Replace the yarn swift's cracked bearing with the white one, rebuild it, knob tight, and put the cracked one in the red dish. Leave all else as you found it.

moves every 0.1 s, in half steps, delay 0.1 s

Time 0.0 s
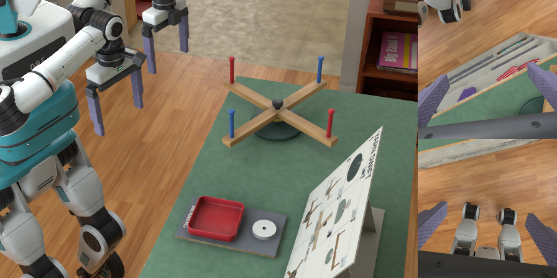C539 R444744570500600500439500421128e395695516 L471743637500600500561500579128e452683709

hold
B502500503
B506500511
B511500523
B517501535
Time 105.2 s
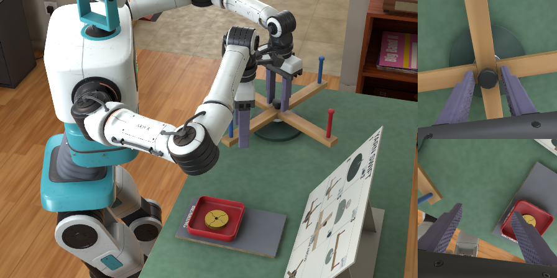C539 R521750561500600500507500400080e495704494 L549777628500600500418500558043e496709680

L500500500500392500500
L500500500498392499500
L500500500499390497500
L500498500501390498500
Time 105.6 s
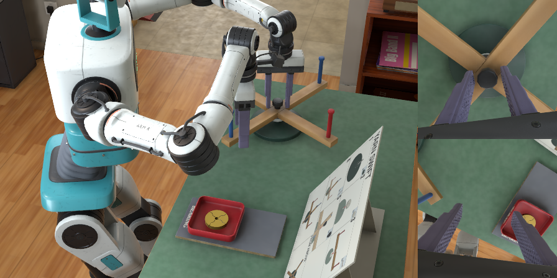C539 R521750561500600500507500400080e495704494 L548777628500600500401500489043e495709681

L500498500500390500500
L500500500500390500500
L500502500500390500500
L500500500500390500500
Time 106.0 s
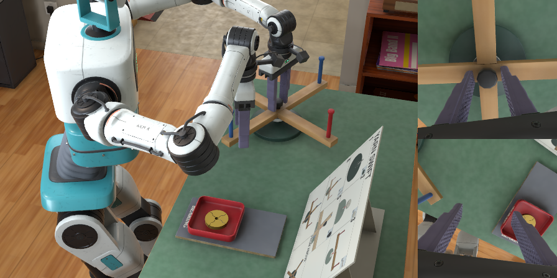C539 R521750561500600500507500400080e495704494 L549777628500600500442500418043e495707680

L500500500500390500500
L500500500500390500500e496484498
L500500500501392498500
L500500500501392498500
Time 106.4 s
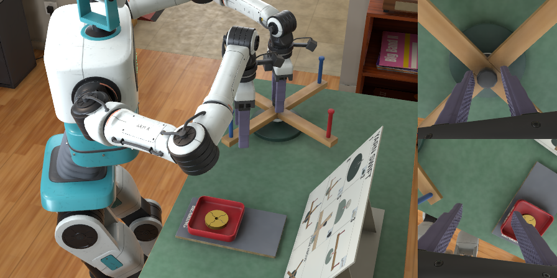C539 R521750561500600500507500400080e495704494 L549777628500600500523500403043e495705680

L500500500498390499500
L500500500500390500500
L500500500500398500460
L500500500500436500460
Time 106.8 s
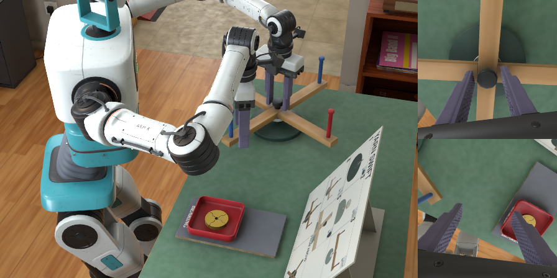C539 R521750561500600500507500400080e495704494 L549777628500600500592500460043e495703679

L500500500500478500460
hold
hold
L500500500500500500490
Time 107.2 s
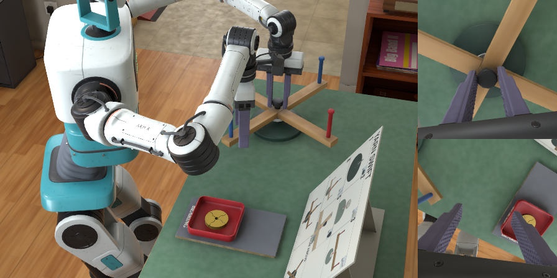C539 R521750561500600500507500400080e495704494 L549777628500600500598500478030e495702679

L500500500500508500490
L500500500500548500490
L500500500500590500500
L500500500500608500500
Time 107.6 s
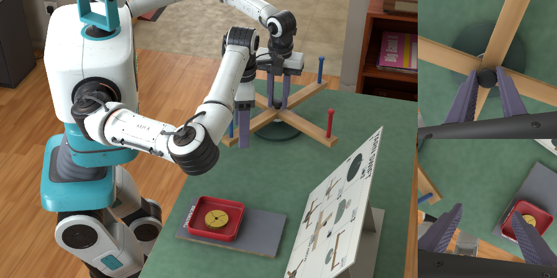C539 R521750561500600500507500400080e495704494 L549777628500600500589500454030e495703680

L500500500500610500500
L500500500500612500500
L500500500500612500500
L500500500500612500500
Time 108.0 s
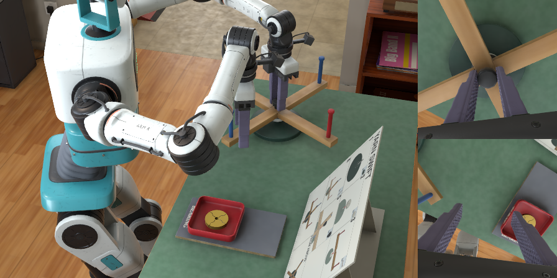C539 R521750561500600500507500400080e495704494 L548777628500600500535500406030e495705680

L500500500502612501500
L500500500502610501500
L500500500500610500500
L500500500502612501500
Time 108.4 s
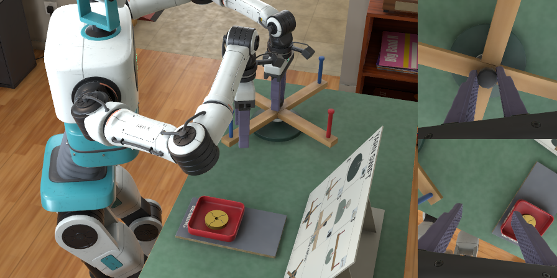C539 R521750561500600500507500400080e495704494 L548777628500600500453500412029e495707681

L501500498502612501500
L501500498500612500500
L501500498500612500500
L501500498500612500500e501498498
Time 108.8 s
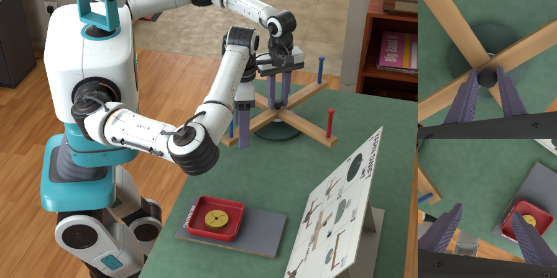C539 R521750561500600500507500400080e495704494 L549777628500600500403500478029e495709681

L501500498500612500500
L501500498500612500500
L500500500500612500500
L498500499500610500500
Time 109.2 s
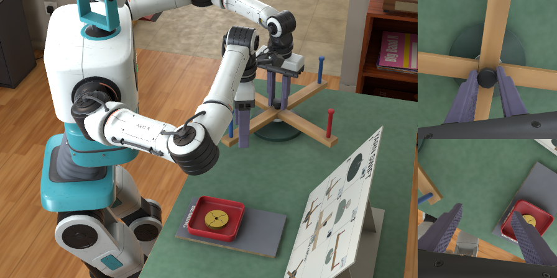C539 R521750561500600500507500400080e495704494 L549777628500600500426500567029e496710681

L498500499499610502500
L498500499501612503500
L498500499502606501500
L500500500500566500500
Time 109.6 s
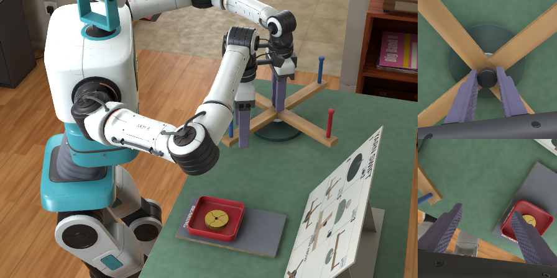C539 R521750561500600500507500400080e495704494 L549777628500600500499500600030e496711681

L501500498500526500490
L501500498500508500490
L500500500500506500490
hold
hold
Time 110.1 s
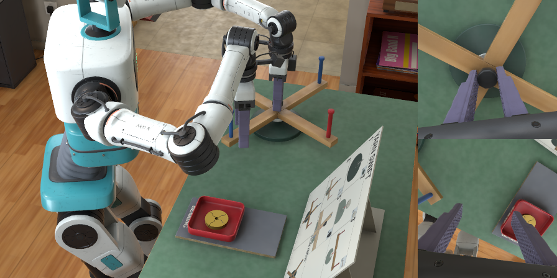C539 R521750561500600500507500400080e495704494 L549777628500600500517500599030e496711681

hold
hold
L500500500500504500540
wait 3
L500500500500504500500
hold
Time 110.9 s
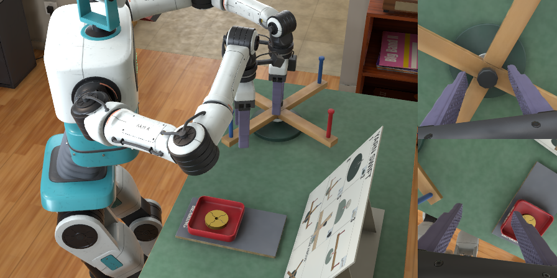C539 R521750561500600500507500400080e495704494 L549777628500600500519500598070e496711681

L500492500
L500478500
L493460501500494500500
L481442505500484500500
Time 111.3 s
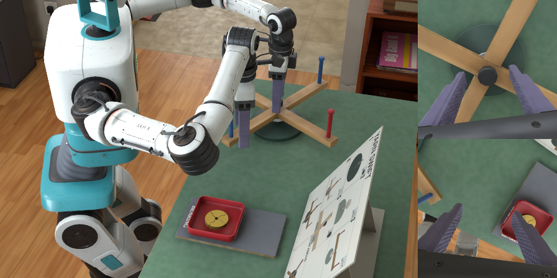C539 R521750561500600500507500400080e495704494 L548774628500600500519500598070e496710681

L458434512500470500500
L433434519500452500500
L418440523500438500500e468458558
L414442524499434502500
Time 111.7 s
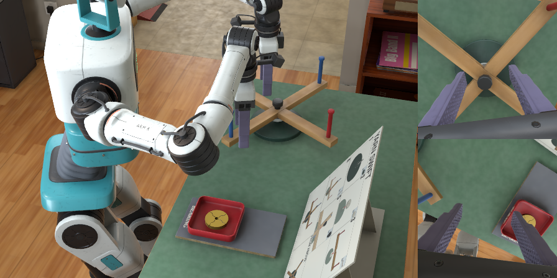C539 R521750561500600500507500400080e494704494 L537760631501600500490500600070e492703688

L423450521501442503500
L444464515501458503500
L466480509499474502500
hold
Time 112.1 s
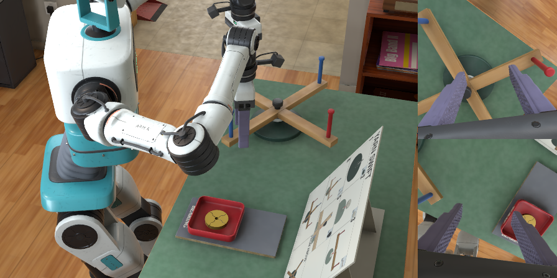C539 R520750561500600500507500400080e494704494 L523750635501600500454500589070e485696698

hold
L501500498501500503500
hold
hold
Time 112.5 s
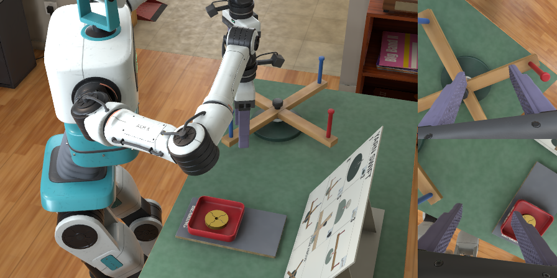C539 R521750561500600500507500400080e495704494 L522750635500600500452500587070e485695698

hold
hold
hold
hold
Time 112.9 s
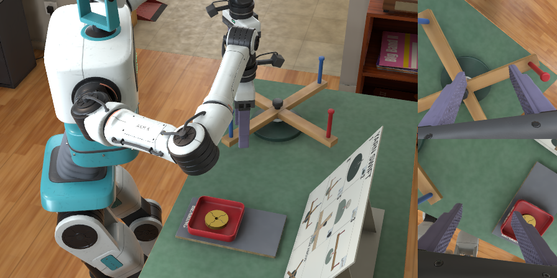C539 R521750561500600500507500400080e495704494 L522750635500600500452500587070e485695698

hold
hold
hold
